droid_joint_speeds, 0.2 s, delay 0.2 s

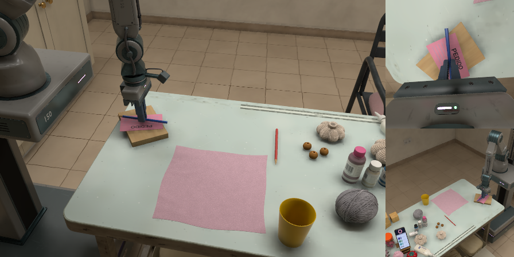R joints -18 37 -1 141 -2 -1 19, 369 90 43, 6 1 -100, -1 -100 -1, 6. Torso joints 521. Camera 692 -731 673, -16 77 -61, 98 20 0

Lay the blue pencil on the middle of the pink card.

[0.04, 0.03, 0.04, -0.01, 0.01, -0.02, 0.01, 1.00, 0.000]
